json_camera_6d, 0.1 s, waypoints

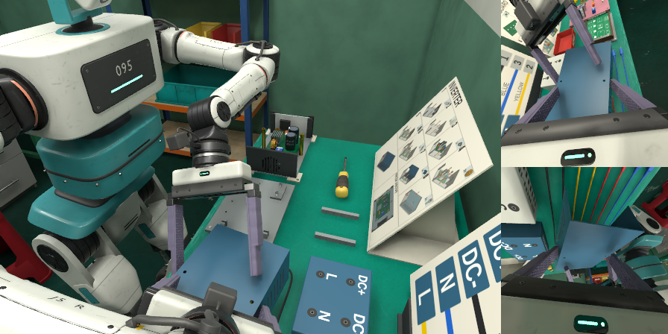R -47 194 489, -3 16 99, -95 -32 3, 128. L -57 163 538, 6 98 -20, -93 13 34, 128. Base. Camera 579, -3 -82 -57
{"right": {"position": [-0.047, 0.194, 0.489], "rotation": [-0.324, 0.933, -0.159, -0.946, -0.324, 0.027], "gripper": 0.128}, "left": {"position": [-0.057, 0.163, 0.538], "rotation": [-0.362, -0.169, -0.917, -0.930, 0.130, 0.344], "gripper": 0.128}, "base": [0.000, 0.000, 0.000]}

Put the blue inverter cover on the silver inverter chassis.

{"right": {"position": [-0.049, 0.152, 0.479], "rotation": [-0.318, 0.935, -0.157, -0.946, -0.324, -0.016], "gripper": 0.128}, "left": {"position": [-0.043, 0.122, 0.522], "rotation": [-0.357, -0.170, -0.919, -0.929, 0.171, 0.329], "gripper": 0.128}, "base": [0.000, 0.000, 0.000]}
